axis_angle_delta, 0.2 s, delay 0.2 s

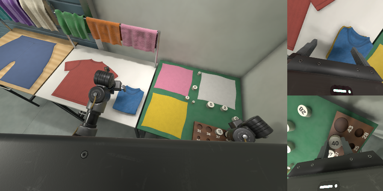R 268 -488 852, 6 -14 -99, -95 -33 -1, 39. L 506 195 903, 29 0 -96, 0 -100 0, 110. Base. Camera 115 2 1563, 47 2 -88, 4 -100 0

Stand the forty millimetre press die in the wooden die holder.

right position: 0.1 0.1 -0.4; rotation: 0.22 -0.15 0.96 0.1; gripper: 3.4
left position: 0.0 0.0 0.0
base: 0.0 0.0 0.0
